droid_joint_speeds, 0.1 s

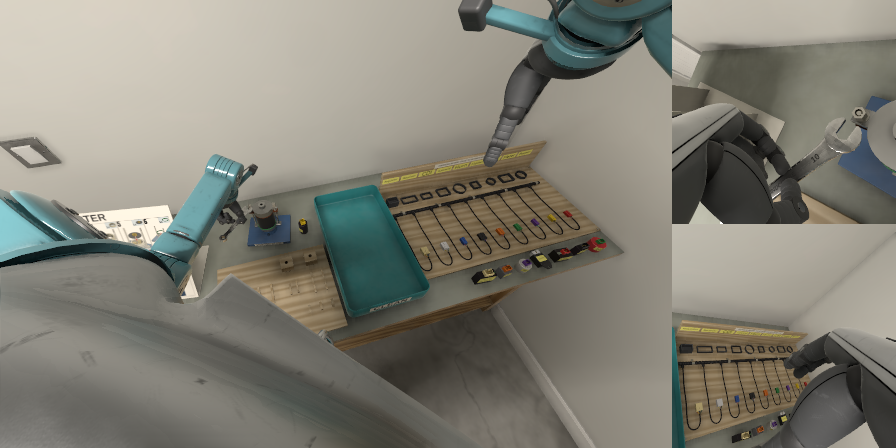R joints 90 5 -63 94 51 -112 73, 457 23 577, 0 0 -100, 100 0 0, 96, tips 15 -12 123, 21 106 124, 4 106 125. L joints 4 30 19 82 6 -97 84, 306 550 158, 2 -30 -95, 31 -91 29, 1, tips 19 -34 107, 20 -55 108, 6 -45 66. Torso joints 592. Base. Camera 74 42 781, 51 33 -79, 55 -84 0

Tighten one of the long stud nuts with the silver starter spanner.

[0.01, -0.01, 0.00, 0.02, 0.00, -0.02, 0.02, 0.00, 0.000, 0.000, 0.000, 0.000, 0.000, 0.000, 0.000, 0.000, 0.000, 0.04, -0.02, -0.02, -0.18, -0.02, 0.16, -0.01, 1.00, 0.000, 0.000, 0.000, 0.000, 0.000, 0.000, 0.000, 0.000, 0.000, 0.000, 0.000, 0.000, 0.00]
